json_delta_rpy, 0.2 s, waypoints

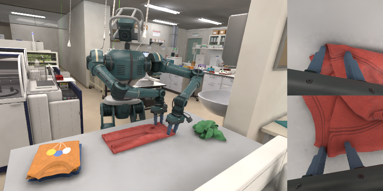R 270 175 815, 14 -1 -99, 23 -97 4, 39. L 413 194 816, -11 -10 -99, 22 -97 7, 40. Base. Camera 1167 -311 1292, -89 36 -27, 36 93 6

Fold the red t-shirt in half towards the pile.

{"right": {"position": {"x": 0.9, "y": -0.3, "z": -3.1}, "rotation": {"roll": -0.5, "pitch": 0.1, "yaw": 0.0}, "grip": 0.29}, "left": {"position": {"x": -0.8, "y": 0.5, "z": -4.0}, "rotation": {"roll": 0.0, "pitch": 0.1, "yaw": 0.0}, "grip": 0.30}, "base": {"forward": 0.1, "left": -0.2, "turn_left": 0.0}}
